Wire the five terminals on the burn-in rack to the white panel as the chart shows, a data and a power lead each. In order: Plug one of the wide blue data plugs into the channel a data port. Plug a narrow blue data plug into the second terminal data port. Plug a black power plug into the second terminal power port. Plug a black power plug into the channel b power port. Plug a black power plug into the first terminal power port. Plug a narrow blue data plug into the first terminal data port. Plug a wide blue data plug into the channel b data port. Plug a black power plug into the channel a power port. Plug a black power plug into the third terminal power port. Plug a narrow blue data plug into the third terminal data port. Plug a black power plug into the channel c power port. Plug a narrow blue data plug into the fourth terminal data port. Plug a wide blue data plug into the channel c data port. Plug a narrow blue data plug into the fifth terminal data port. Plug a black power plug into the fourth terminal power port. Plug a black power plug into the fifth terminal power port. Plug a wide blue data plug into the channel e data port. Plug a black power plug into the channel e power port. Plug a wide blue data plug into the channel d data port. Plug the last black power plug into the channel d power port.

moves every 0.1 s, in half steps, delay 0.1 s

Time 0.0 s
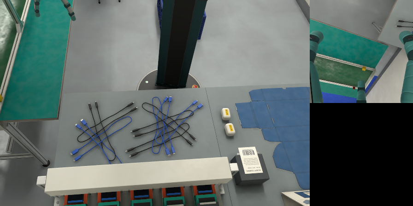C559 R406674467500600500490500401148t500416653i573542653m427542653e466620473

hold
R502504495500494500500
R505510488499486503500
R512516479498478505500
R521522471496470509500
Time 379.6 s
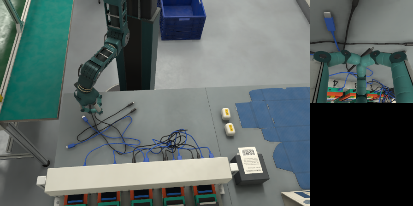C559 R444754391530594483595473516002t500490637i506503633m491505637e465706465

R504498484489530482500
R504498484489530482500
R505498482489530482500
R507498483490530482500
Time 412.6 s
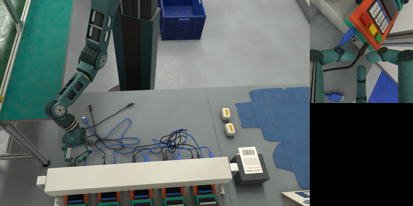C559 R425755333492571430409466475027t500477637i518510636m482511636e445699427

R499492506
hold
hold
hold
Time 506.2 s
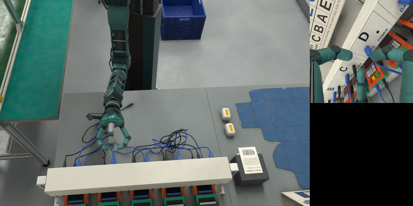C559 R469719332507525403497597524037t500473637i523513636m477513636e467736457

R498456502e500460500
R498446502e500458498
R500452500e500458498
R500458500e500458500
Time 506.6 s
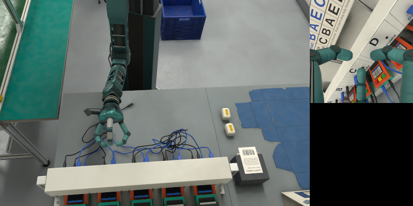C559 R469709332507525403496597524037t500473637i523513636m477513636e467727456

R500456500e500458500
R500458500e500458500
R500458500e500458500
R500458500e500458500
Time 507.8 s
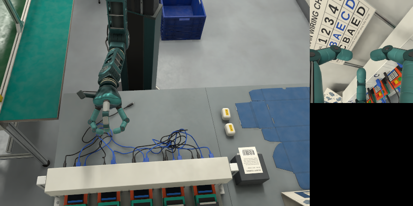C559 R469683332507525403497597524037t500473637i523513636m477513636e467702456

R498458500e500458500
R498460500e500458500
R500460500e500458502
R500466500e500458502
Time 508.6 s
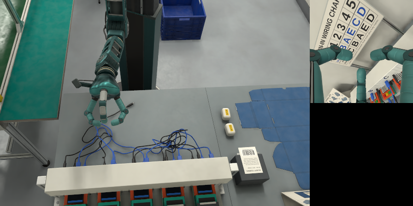C559 R469669332507525403497597524037t500473637i523513636m477513636e467686457

R500498500
hold
Rt500502500i499500500
R499500518t500506500i496498500m504498500
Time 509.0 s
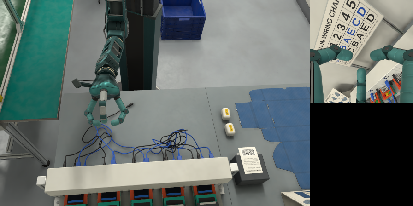C559 R469669332507525403496597524037t500473637i523513636m477513636e467686457

R498500540500500502500
R497500548494496511500i496498500m504498500
R498500542488492525500t500503500i496498500m504498500
R499504536487490532500t500499499i498499499m501499499
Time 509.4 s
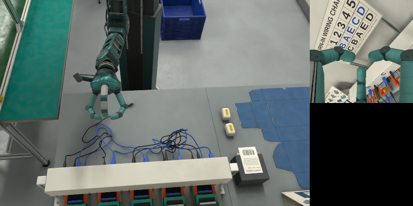C559 R469669339507523403493597523028t500479637i520511636m480511636e467687463

R499506534487490532500t500499499i499500500m500500501
R499508534485492532500t500500499i499499499m501499499
R501508536485492534500t500504498i495497497m505497497
R501510536487492534500t500507497i491495495m509495495
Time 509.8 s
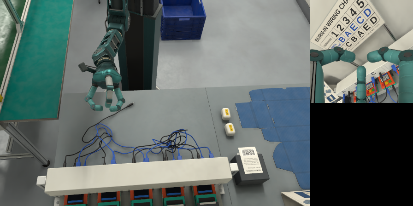C559 R468671347509515401466593511024t500479636i517510636m482510636e468688472

R499510536489492535500t500501501i500500501m500500501
R499514534489492535500t500498502
R501518533489492535500
R502522531489492535500t500499501
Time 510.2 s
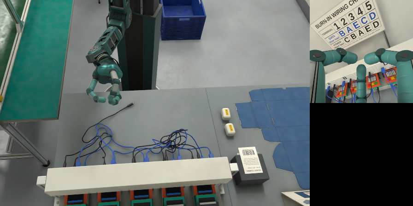C559 R469673355512509401442581500019t500482636i515509635m484509635e469687476

R502522529489492535500m500500501
R500524528491492535500
R500526528491492535500
R500530526491492535500
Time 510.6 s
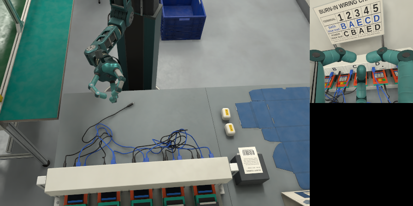C559 R469678362515504401423563491021t500481637i516509636m484509637e471687479

R500532524493492535500
R501532522493492535500
R501532522493492535500
R501534522493492535500
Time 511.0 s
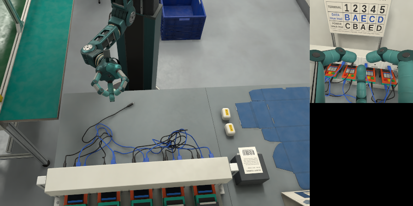C559 R469685367520503402410540482021t500481637i516509636m484509637e472687479

R499536522493490535500
R499536520493490533500
R499534518491490533500
R501534518491488535500
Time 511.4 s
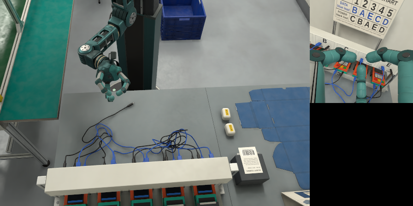C559 R470692372526503404404515475021t500481637i516509636m484509637e473687479

R499536518493486535500
R499536518493486533500
R499534518493486533500
R499536518493486533500
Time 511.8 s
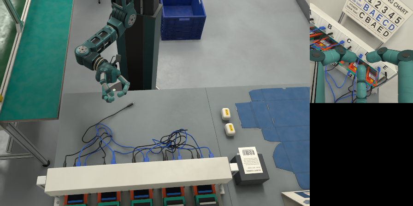C559 R470700376535505406407488465021t500481637i516509636m484509637e472687477

R499534518493484533500
R499534518493482531500
R500534516493482531500
R500534516493480531500
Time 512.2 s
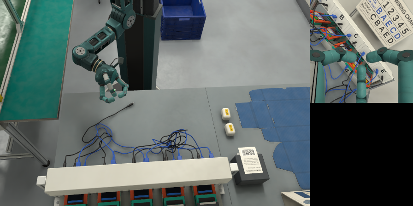C559 R470707380543508410416467457021t500481637i516509636m484509637e471687475

R500534516493480531500
R500534516494480529500
R500534516494478529500
R500534516496476530500
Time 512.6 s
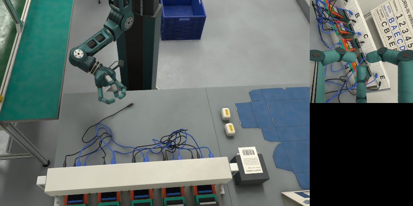C559 R470715384555515418436445447021t500481637i516509636m484509637e469688472

R500536516496476528500
R500536514498474526500
R500534514498474526500
R500534514498472526500
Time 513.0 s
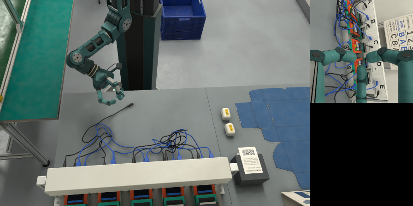C559 R471723388565525429459432439021t500481637i516509636m484509637e466688469

R502536514498472526500
R502536514500472524500
R500536514502472525500
R500534512503470523500
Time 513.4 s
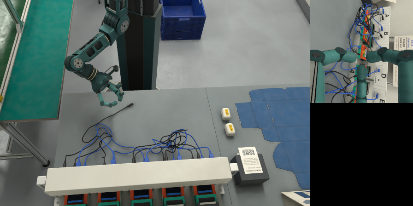C559 R471731391573537443486427434021t500481637i516509636m484509637e464687465

R502534512505470521500
R500534512505470521500
R500534514507470521500
R502532512509470522500
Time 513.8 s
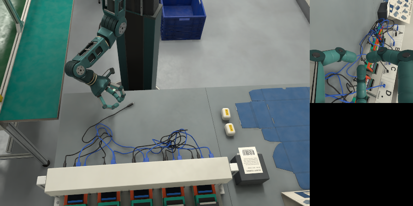C559 R471739395577551461513429431021t500481637i516509636m484509637e462687461

R502532512511470522500
R500530512511470520500
R500530512511470520500
R502528510513470520500
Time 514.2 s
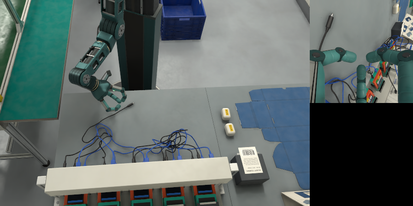C559 R471746398575564483538438432021t500481637i516509636m484509637e461686455

R502528510513470520500
R502526510513472520500
R502524512513472522500
R502524512513472522500
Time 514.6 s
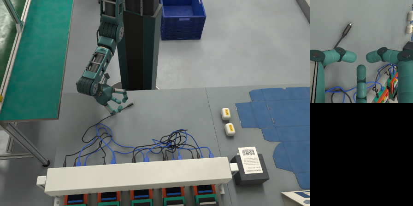C559 R472753401566575505561452437021t500481637i516509636m484509637e462684448

R502522512513472522500
R502520510511474520500
R501518508510476518500
R499512508506484513500
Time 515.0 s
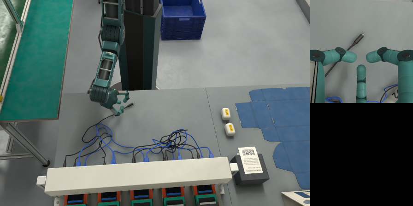C559 R472758404550583525579467448021t500481637i516509636m484509637e464683442

R499504504
hold
hold
R501508492500498502500
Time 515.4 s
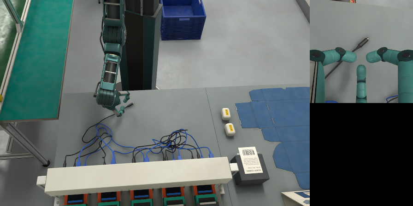C559 R471759405546584529583472451021t500481637i516509636m484509637e465683442

R502516486501494504500
R504512488
hold
hold
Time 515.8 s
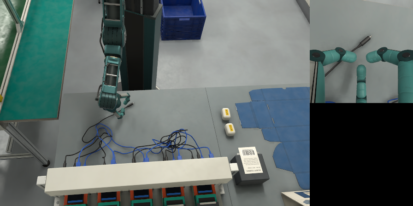C559 R472761403543585530584474453021t500481637i516509636m484509637e465681438

hold
hold
hold
R510512512
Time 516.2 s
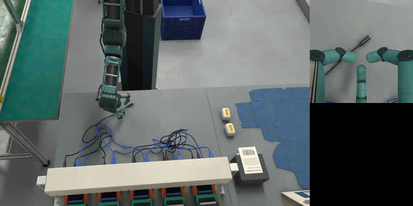C559 R472761404543585530584474453021t500481637i516509636m484509637e465681438

R521524525
R523536534500498500500
R522542530
R513536518
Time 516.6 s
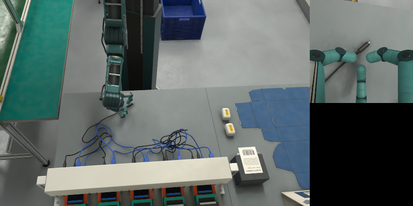C559 R476767409543585531585474454021t500481637i516509636m484509637e467682441

R505524507
R502512500
hold
Rm499501501
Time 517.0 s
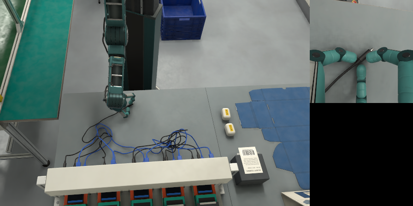C559 R477770410543585530585474454020t500481636i516509636m485509636e467682441

hold
Rt500502501i498499501m501499501
Rt500505501i496498501m503498501
hold
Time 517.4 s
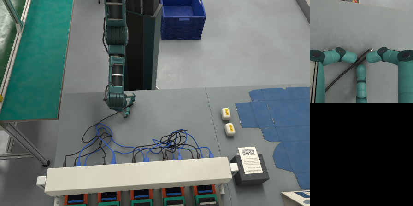C559 R477770410542585530585474454020t500482636i516509636m485509636e468682441

Rt500505500i495497499m504498500
Rt500505500i495497499m504498500
Ri495497500m504498500
Rt500499500i500500501m504498500
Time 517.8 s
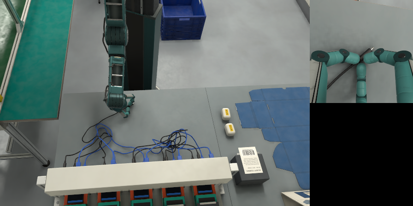C559 R477771409543585530585473454008t500488637i511507636m489506636e467682441

Ri501500500m504498500
Rt500502498i498499499m502499498
Rt500505497i495497497m504498496
Rt500505498
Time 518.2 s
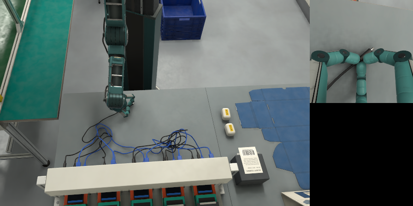C559 R477771409543585530585473454007t500488636i511507636m491505636e467682440

hold
Rm504497497
R499504504t500505497i496498499m505497496
Ri496498498m506496495
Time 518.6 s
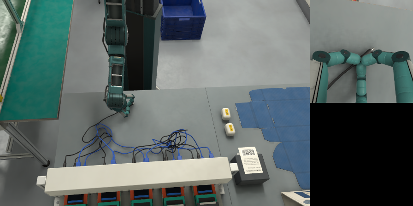C559 R477771410543585530585473454004t500489636i508505633m490506636e467682441

hold
R499498504t500506496i496498498m508495494
R499490504
R500478502t500507496i496498498m509495494
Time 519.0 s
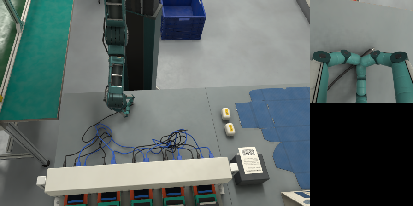C559 R477770410543585530585473454002t500490636i506503633m491505636e467683442

R500468500t500506496i497499499m507496495
R498462498500504498500
R497458493497508495500m508495494
R494460483491516491500t500507496i497498498
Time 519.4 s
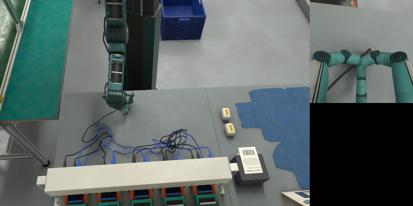C559 R477763410544585529584473452002t500490636i506503633m491505636e467684446

R492464474488526486500t500506496
R488466470484530484500
R487468468482530485500
R487468468484530487500
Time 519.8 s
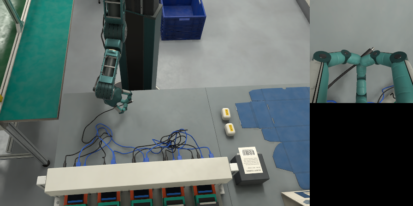C559 R475755404556582511570460442002t500490637i506503633m491505637e464685451

R487468468483532489500
R487470468483532491500
R485470465485534492500
R485470463487534490500
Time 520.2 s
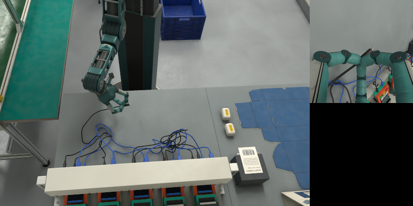C559 R472748396561578487552447433002t500490637i506503633m491505637e463686455

R485470461489534490500
R486472459491534493500
R486472459493536493500
R486472459495536491500
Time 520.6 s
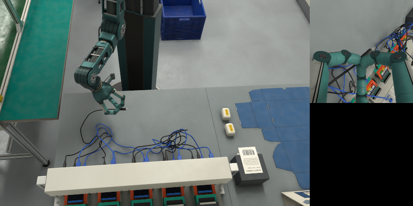C559 R469742387560572465530440426002t500490637i506503633m491505637e462686456

R486470459497536491500
R486472459499536490500
R486472459499536490500
R484472457501536490500
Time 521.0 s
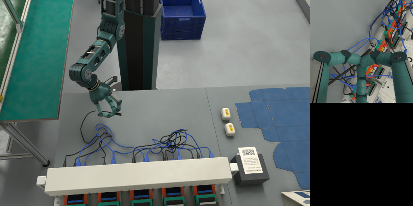C559 R466736377553568449505437422002t500490637i506503633m491505637e461686454

R485470453502536488500
R485470453504536488500
R485470453506534489500
R485468449506534489500
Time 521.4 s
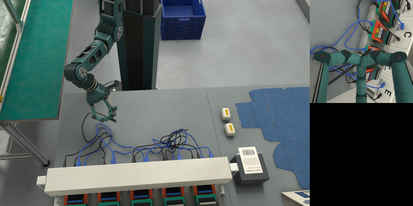C559 R462729367542566437479440423002t500490637i506503633m491505637e459685450

R485470449506534489500
R485474449508534489500
R486478447510534487500
R488484448510534489500
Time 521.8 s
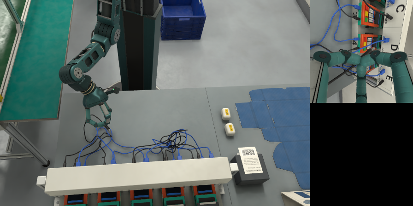C559 R458723356531566432455447428002t500490637i506503633m491505637e456682443

R491490450512534490500
R493498452512534490500
R495506453514534490500
R499514455513534492500t500507496i496498498
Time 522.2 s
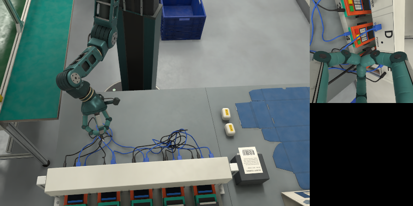C559 R456722345519570431434457438002t500490637i506503633m491505637e455679435

R500518460513534492500
R499520464513530494500t500507495i495497497m510494493
R501520464511524496500t500509494i494497496m511494492
R504518462507514497500i494496495m511493491
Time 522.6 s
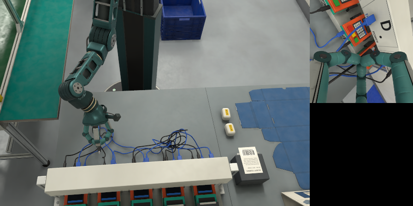C559 R456726337507576436419467451001t500490637i505503633m491505637e455675427

R504512460
R502506474
hold
Rt500508494i495497496m510494492
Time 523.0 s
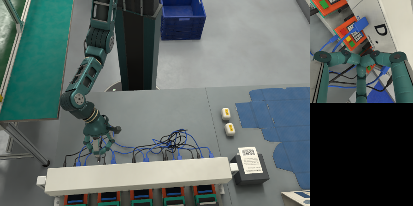C559 R456729330505578437417469454001t500490637i505503634m491505637e455671422

Rt500507496i496498498m509495494
hold
hold
R506498489502498500500t500507495m509495493
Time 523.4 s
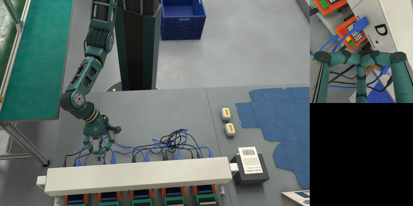C559 R456728330505577437417468454001t500490637i505503634m491505637e455671422

R511496479502494500500
R509498483
R501504492
R497504495
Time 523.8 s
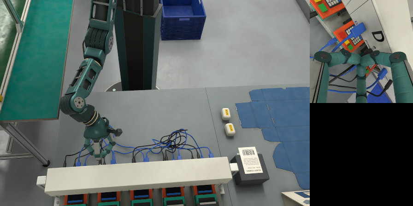C559 R457728327507578438418469452001t500490638i505503634m491505638e455668418

R495504495
R495506495
R497506495
R499500494
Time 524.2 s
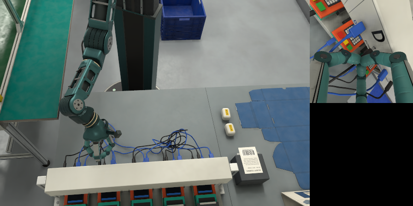C559 R457729326507578438418469452001t500490638i505503634m491505638e454667417

R501496492
R501494490t500508495i495497497m510494493
R501492490t500509494i494497496m511494492
R501494490500500500500t500509493i493496495m512493490
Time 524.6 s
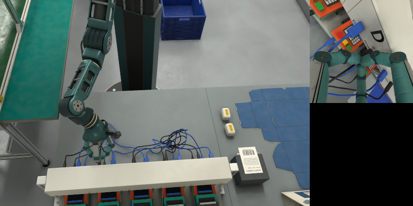C559 R456729326507578438418469452001t500490638i505503634m491505638e454666415

Rt500510493
hold
hold
R504494488
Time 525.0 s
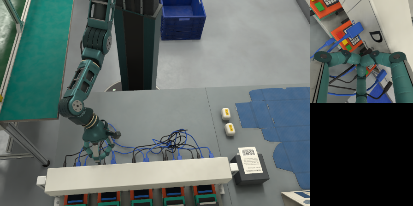C559 R456729326507579439418469451001t500490638i505503634m491505638e454666415

R504492484
R505492477
R504494470
R505492468
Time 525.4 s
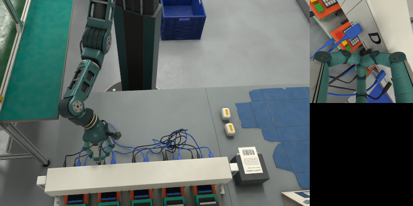C559 R457728325507579439418470451001t500490637i505503634m491505637e454664413

R504494470
hold
hold
R502496486
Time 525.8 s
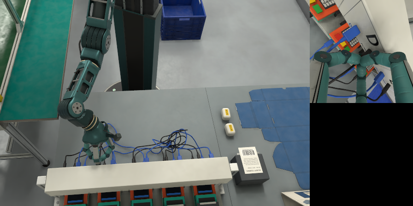C559 R457728324507579439418470451001t500490637i505503634m490506637e453663412

R501500494
R498502500
R499502504
R499500506
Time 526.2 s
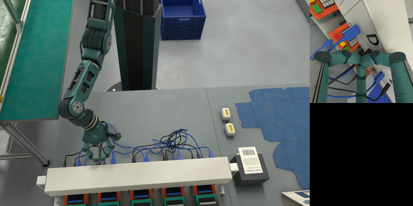C559 R457728324507578438418469452001t500490638i505503634m491505637e454665414

Rt500508495i496498497m509495493
Ri495497496m510494492
Rt500509494m511494492
Ri494496495m511494491
R500500502t500504495i498499497m506496493
R500498502t500495497i507504500m497502497
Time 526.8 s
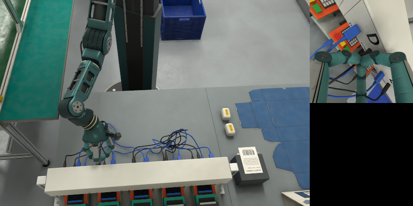C559 R457728324507578438418469452001t500491638i505503635m491505638e454665415

R499494506t500488499i513508502m491505499
R500486514t500487500m490506500
R499474522t500492501i509505502
R498468526
